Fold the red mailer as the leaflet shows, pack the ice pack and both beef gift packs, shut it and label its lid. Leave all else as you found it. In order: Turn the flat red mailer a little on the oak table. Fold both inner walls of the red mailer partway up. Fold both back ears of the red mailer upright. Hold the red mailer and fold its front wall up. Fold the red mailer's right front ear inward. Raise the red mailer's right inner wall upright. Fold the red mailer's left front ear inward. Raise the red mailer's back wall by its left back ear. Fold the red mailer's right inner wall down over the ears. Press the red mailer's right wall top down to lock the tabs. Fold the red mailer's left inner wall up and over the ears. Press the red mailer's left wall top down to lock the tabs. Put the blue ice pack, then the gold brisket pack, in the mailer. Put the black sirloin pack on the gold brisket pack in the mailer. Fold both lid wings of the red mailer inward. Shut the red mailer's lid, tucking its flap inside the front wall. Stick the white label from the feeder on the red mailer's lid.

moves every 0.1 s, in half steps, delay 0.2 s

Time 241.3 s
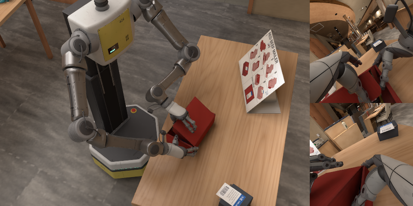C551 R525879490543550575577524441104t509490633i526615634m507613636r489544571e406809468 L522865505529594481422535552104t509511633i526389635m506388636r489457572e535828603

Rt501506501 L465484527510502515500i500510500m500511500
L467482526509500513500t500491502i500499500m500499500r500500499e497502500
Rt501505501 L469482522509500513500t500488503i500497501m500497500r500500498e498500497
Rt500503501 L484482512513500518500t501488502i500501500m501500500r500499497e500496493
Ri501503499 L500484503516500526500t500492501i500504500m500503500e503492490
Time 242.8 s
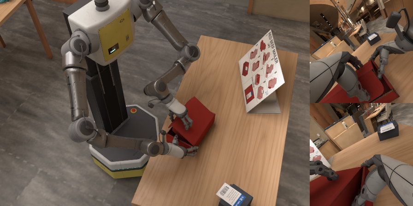C551 R525879490542550576577524441104t509491633i526614634m507613636r489544571e406809468 L518863509512599492418515555080t511498635i525402636m507402636r489456568e534829603

R500500500500500500500i500504498 L500500500500500500500t500495500m500502500
Lt500494500i500502500
R500500503 L501498502t500494500i500502500m500502500
Lt500494500i500502500m500502500
L500498503t500493500i500502500m500503500
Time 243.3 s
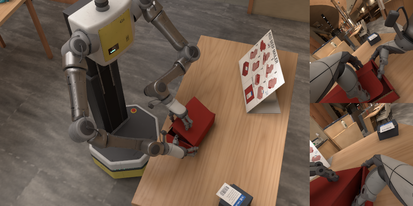C551 R525879490542550576577525441104t509491633i526614634m507613636r489544571e407808468 L518863508513599492418515555077t511497634i525404636m507404636r489456568e534829603

Lt500493500i500502500
R498506501497498495500t500502500 L503506498497500495500t500499500i500497500m500498500r500501503
R496512501494498492500 L508514494493500490500t500499500i500497500r500501504
R494514502 L510522493492500489500
L511526492494500492500t501496500
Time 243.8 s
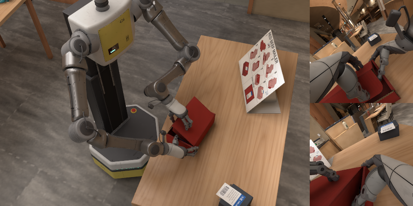C551 R525879490542550576578523442104t509491633i525615634m507613636r489544571e406809468 L519863508515598490418518555076t511497634i525405636m506405636r489457569e534829604

Ri501503498 L507526495497500495500t501495500
L503520500t501494501
R493514500497498495500 L500518503t501493501
L498518504t501492501
L498514504t501491501
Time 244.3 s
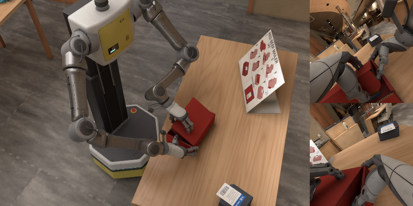C551 R525879491542550576578522441104t509492633i526615634m507613636r489544571e406809468 L520869507520597487419523554079t511499633i525403636m507403636r489457571e533831604

Ri500502499 Lt501491500
Li500502500m500503500
Lt501491500
Li500503499m500504500
L500512500
Ri499502499 L498520501t501492500i500502500m500503500
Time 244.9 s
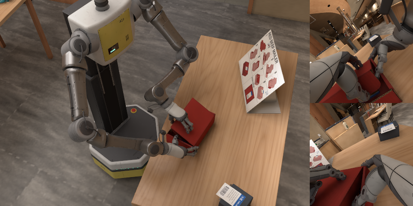C551 R525879491542550575578522442104t509492633i526615634m507613636r489543571e406809468 L519870507521597486420525554079t511497634i525402635m507401635r489457571e532832605

L495520503502500503500t501495501i500498501m501499501
L492514506503500508500t500497501i500497501m501499502e500500500
Ri500501499 L489510508504500509500
Ri500501499 L485506510507500510500t500498501i500500501
L481502511509500513500t500501500
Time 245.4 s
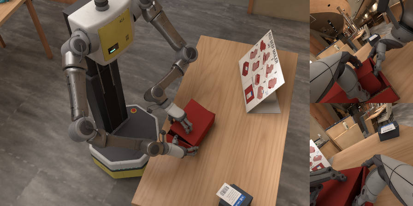C551 R525879491542550575578522442104t509492633i526615634m507613636r489543571e406809468 L518871508520597486419524554082t511495634i526398635m507396635r489457571e532833605

L476498515512500516500t499504500i500504501m500507501
L472492520513500518500t500499500i500503501m500502501
L469490525512500516500t500496500i500506501m499505500r500500498
L474494521508500511500t500494500i499507501m499507500r500500497
Ri500503498 Lt500494500i499509501m499509500r500500497
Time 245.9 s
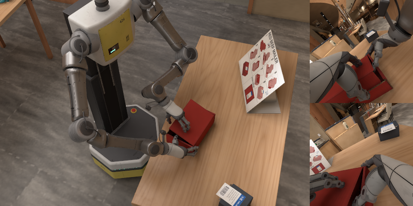C551 R525879491542550575578522442104t509491633i526614634m507613636r489544571e406809468 L513870512510599493417512555089t511495635i526392635m508388636r489457571e531833606

Lt499495500r500499497
Lt499509499i500505500m500509500r500500503
R493512500 Lm500510500
R493502497 L496504501502502503500i500505501m500511501
R495486493498500494500 L499506498i500506501m500512501
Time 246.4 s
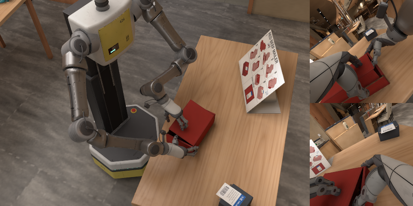C551 R525879491542550575578522442104t509492633i526614634m507613636r489544571e406809468 L511869514508600495417509555085t511494634i526395635m507391635r489457570e530834606

R492476486i500504498 L502504499m500512501
R487470478i500503499 Lt500501500
R481468470i500501500 L493510505505500507500m500509500
R476468466i500499500 L490522507507500513500e498500501
R472466461t500498500i500498501 L495524506508500514500i500498500
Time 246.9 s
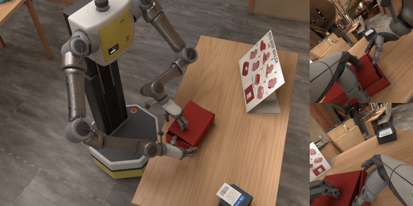C551 R523875486543550575578520441104t509493633i526614634m507613636r489544571e403807467 L511869513507600496417508555084t510499634i526401635m507399635r489457572e531834606

R473466458t499497500 L499522506508500511500m500503500
R479476471 L498518504506500508500i500498500
Rt500499500 L500516503m500500501
Li500499500m500499501
Lm500498501
